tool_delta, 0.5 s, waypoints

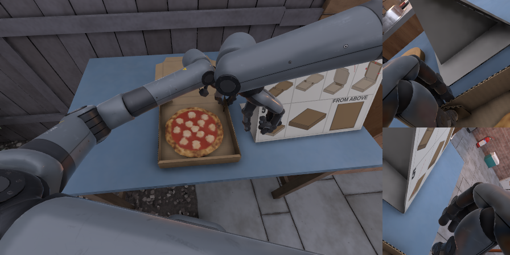R 185 398 269, -6 95 -29, 100 7 1, 26, tips 17 25 124, 25 68 125, 6 68 125, -13 40 66. L 139 503 460, 10 99 2, -98 11 -18, 6, tips 17 -33 122, 24 -54 124, 6 -56 123, -13 -41 59. Base. Head 12 56. Camera 1344, 0 83 56, 100 0 0

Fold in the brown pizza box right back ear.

R500500501500500500501t500500500i500500499m500500500r500501499 L500499501501500500537t501524502i501482501m500480502r500500506 B500500500 E500499
